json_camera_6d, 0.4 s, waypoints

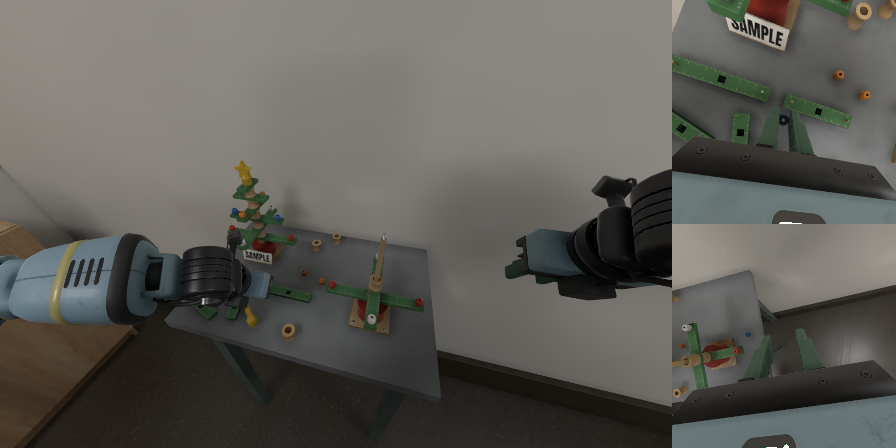R 309 80 360, 12 39 91, 97 14 -19, 34. L -182 154 536, 7 38 92, 99 8 -11, 14. Base. Head 0 38. Camera 1298, 0 -79 -62
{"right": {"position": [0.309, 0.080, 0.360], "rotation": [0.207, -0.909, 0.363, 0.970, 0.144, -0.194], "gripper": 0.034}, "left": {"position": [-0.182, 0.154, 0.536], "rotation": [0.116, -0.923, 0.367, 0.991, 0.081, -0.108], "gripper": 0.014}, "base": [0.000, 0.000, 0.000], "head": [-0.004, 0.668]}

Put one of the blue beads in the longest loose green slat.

{"right": {"position": [0.308, 0.081, 0.360], "rotation": [0.207, -0.908, 0.365, 0.970, 0.144, -0.194], "gripper": 0.034}, "left": {"position": [-0.301, 0.107, 0.567], "rotation": [0.116, -0.923, 0.367, 0.991, 0.081, -0.108], "gripper": 0.000}, "base": [0.000, 0.000, 0.000], "head": [-0.003, 0.668]}
